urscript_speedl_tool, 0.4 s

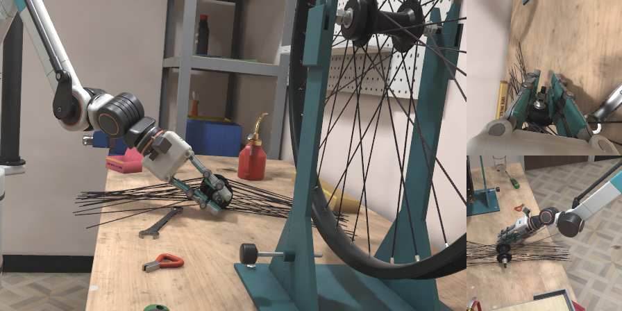R -10 236 953, 82 57 -11, -58 81 -7, 23. Camera 275, 1 15 99, 100 -10 0

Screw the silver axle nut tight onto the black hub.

speedl(in_tool([0.001, 0.005, -0.001, 0.36, 0.00, 0.09]), a=5)
rq_move(252)
